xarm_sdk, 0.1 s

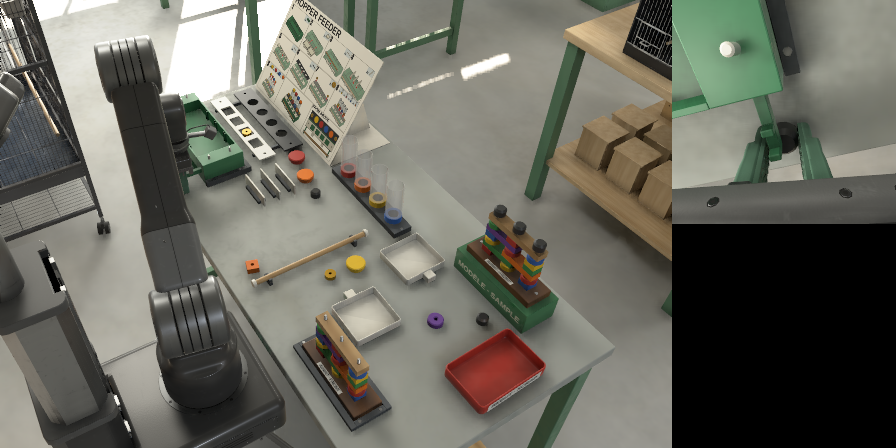R 233 551 15, 0 0 -100, -14 -99 0, 24. Base. Camera -89 -707 1143, 37 60 -71, 86 -51 1
arm.set_servo_cartesian([232.6, 551.4, 15.3, 179.9, 0.0, -7.9])
arm.set_gripper_position(185)
base.move(0.0, 0.0, 0.0)

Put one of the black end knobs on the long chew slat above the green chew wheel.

arm.set_servo_cartesian([226.6, 551.3, 16.7, 179.9, 0.0, -7.8])
arm.set_gripper_position(0)
